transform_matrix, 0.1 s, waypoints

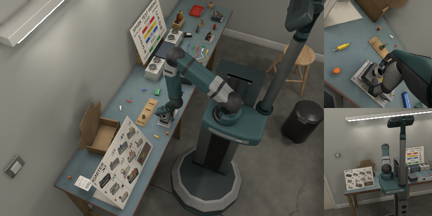R 2 -366 47, -12 16 -98, 3 -99 -16, 27, tips 16 17 107, 16 76 107, 6 44 74. Base. Camera 933 35 1614, -52 -24 -82, -41 91 0
matrix: 0.992 0.028 -0.124 0.002 0.048 -0.986 0.160 -0.366 -0.117 -0.165 -0.979 0.047; gripper: 0.027; thumb: 0.016 0.017 0.107; index: 0.016 0.076 0.107; middle: 0.006 0.044 0.074
base: 0.000 0.000 0.000

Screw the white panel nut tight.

matrix: 0.997 0.012 -0.073 0.003 0.036 -0.943 0.331 -0.365 -0.064 -0.333 -0.941 0.053; gripper: 0.026; thumb: 0.016 0.018 0.106; index: 0.016 0.076 0.108; middle: 0.006 0.044 0.075
